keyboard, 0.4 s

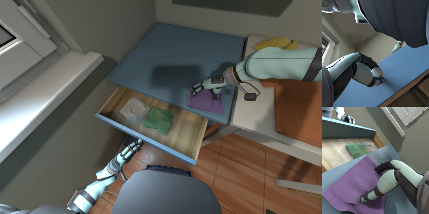R 164 396 254, -2 100 1, -97 -2 26, 77, tips 13 -6 104, 18 84 105, 3 83 105. L -127 487 63, 74 14 66, -10 99 -10, 26, tips 13 -22 105, 18 -59 105, 4 -63 105. Base. Head 9 41. Camera 1150, -5 89 46, 100 6 0

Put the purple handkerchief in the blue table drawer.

R> a5 s1 q12 L> x15
